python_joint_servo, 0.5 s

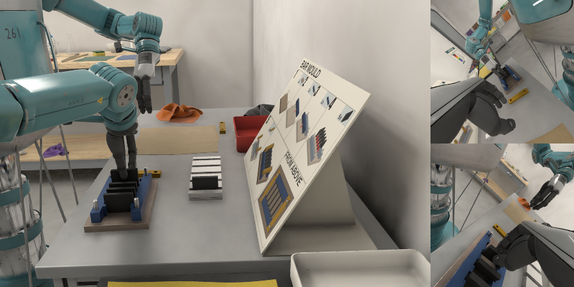R joints 43 44 -68 113 73 -58 -35, 331 -98 70, -3 -2 -100, -2 100 -2, 3, tips 15 37 124, 21 55 126, 3 56 125. L joints 50 56 -65 123 80 -58 -27, 345 135 151, 0 -1 -100, -10 100 -1, 36, tips 15 -21 124, 21 -72 125, 4 -73 125. Torso joints 373. Base. Camera 527 -821 383, 0 94 -34, 100 -1 -3
right.servo_j([0.747, 0.776, -1.184, 1.967, 1.266, -1.006, -0.615])
right.gripper.move(0.003)
right.move_thumb(0.015, 0.037, 0.124)
right.move_index(0.021, 0.055, 0.126)
right.move_middle(0.003, 0.056, 0.125)
left.servo_j([0.878, 0.970, -1.126, 2.149, 1.392, -1.015, -0.478])
left.gripper.move(0.036)
left.move_thumb(0.015, -0.021, 0.124)
left.move_index(0.021, -0.072, 0.125)
left.move_middle(0.004, -0.073, 0.125)
torso.move(0.373)
base.move(0.000, 0.000, 0.000)

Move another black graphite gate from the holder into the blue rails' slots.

right.servo_j([0.732, 0.770, -1.190, 1.942, 1.260, -0.988, -0.636])
right.gripper.move(0.000)
right.move_thumb(0.018, 0.056, 0.117)
right.move_index(0.020, 0.041, 0.120)
right.move_middle(0.004, 0.050, 0.122)
left.move_middle(0.004, -0.072, 0.126)
